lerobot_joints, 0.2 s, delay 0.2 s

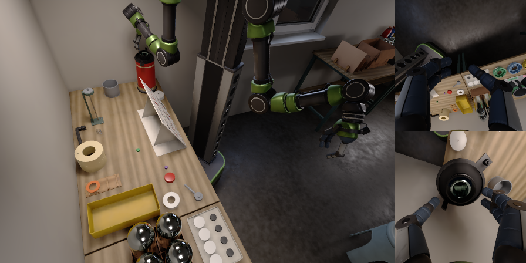R joints 98 -6 122 -42 -108 -107, -35 -533 334, 1 -2 -100, 99 -12 1, 79, tips 0 -49 145, 12 47 146, -12 47 146. L joints 86 14 119 31 -104 144, 163 665 451, 0 0 -100, 82 57 0, 32, tips 0 25 145, 12 -24 146, -12 -24 146. Torso joints 799. Base. Camera 888 500 1041, -58 -33 -74, -59 80 11
{"right_j1.pos": 98.4, "right_j2.pos": -6.4, "right_j3.pos": 122.0, "right_j4.pos": -41.7, "right_j5.pos": -107.8, "right_j6.pos": -107.2, "right_grip.pos": 62, "right_thumb_x.pos": 0.0, "right_thumb_y.pos": -48.5, "right_thumb_z.pos": 145.0, "right_index_x.pos": 11.5, "right_index_y.pos": 47.4, "right_index_z.pos": 146.1, "right_middle_x.pos": -11.5, "right_middle_y.pos": 47.0, "right_middle_z.pos": 146.4, "left_j1.pos": 86.5, "left_j2.pos": 14.4, "left_j3.pos": 118.9, "left_j4.pos": 31.4, "left_j5.pos": -103.8, "left_j6.pos": 144.0, "left_grip.pos": 25, "left_thumb_x.pos": 0.0, "left_thumb_y.pos": 24.9, "left_thumb_z.pos": 145.4, "left_index_x.pos": 11.5, "left_index_y.pos": -24.1, "left_index_z.pos": 146.4, "left_middle_x.pos": -11.5, "left_middle_y.pos": -24.1, "left_middle_z.pos": 146.4, "t1.pos": 799.3, "forward.pos": 0.0, "left.pos": 0.0, "turn_left.pos": 0.0}

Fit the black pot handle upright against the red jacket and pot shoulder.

{"right_j1.pos": 84.9, "right_j2.pos": -5.2, "right_j3.pos": 121.0, "right_j4.pos": -42.3, "right_j5.pos": -110.4, "right_j6.pos": -102.6, "right_grip.pos": 37, "right_thumb_x.pos": 0.0, "right_thumb_y.pos": -30.2, "right_thumb_z.pos": 145.1, "right_index_x.pos": 11.5, "right_index_y.pos": 29.3, "right_index_z.pos": 146.1, "right_middle_x.pos": -11.5, "right_middle_y.pos": 29.1, "right_middle_z.pos": 146.4, "left_j1.pos": 86.5, "left_j2.pos": 14.4, "left_j3.pos": 118.9, "left_j4.pos": 31.3, "left_j5.pos": -103.8, "left_j6.pos": 144.0, "left_grip.pos": 25, "left_thumb_x.pos": 0.0, "left_thumb_y.pos": 25.2, "left_thumb_z.pos": 145.1, "left_index_x.pos": 11.5, "left_index_y.pos": -24.0, "left_index_z.pos": 146.1, "left_middle_x.pos": -11.5, "left_middle_y.pos": -23.5, "left_middle_z.pos": 146.3, "t1.pos": 799.3, "forward.pos": 0.0, "left.pos": 0.0, "turn_left.pos": 0.0}
